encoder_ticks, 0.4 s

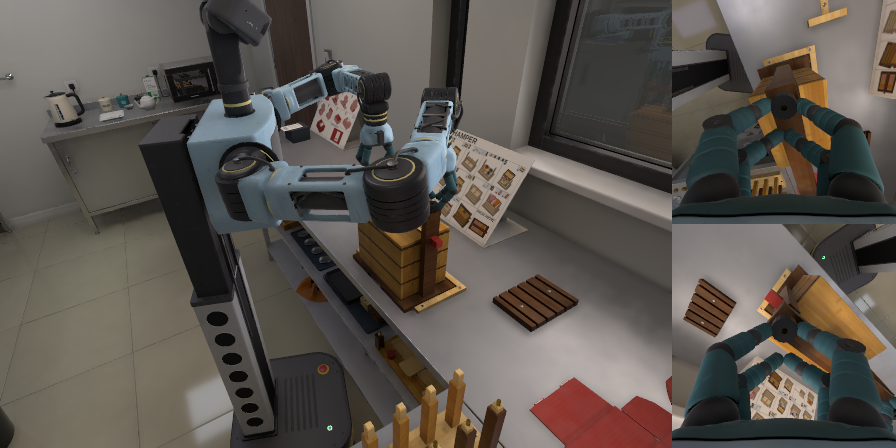R joints 96 36 -84 99 96 -98 -86, 469 -114 302, 0 0 -100, -87 50 0, 21, tips 18 -18 130, 19 19 131, -19 7 127, -19 -8 127. L joints 100 37 -87 118 -79 94 87, 378 84 300, 0 0 -100, 100 9 0, 21, tips 19 18 131, 19 -19 131, -19 -7 127, -19 7 127. Torso joints 783. Base. Camera 183 -857 753, 6 84 -54, 99 -12 -9
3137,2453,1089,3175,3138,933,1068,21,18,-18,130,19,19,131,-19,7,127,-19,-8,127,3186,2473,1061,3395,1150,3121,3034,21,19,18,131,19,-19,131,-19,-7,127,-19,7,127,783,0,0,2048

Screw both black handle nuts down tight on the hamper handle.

3165,2478,1052,3166,3150,952,1786,6,18,-12,129,19,10,129,-19,11,129,-19,-12,129,3155,2502,1100,3446,1145,3144,2315,7,19,14,130,19,-12,129,-19,-13,129,-19,13,129,783,0,0,2048
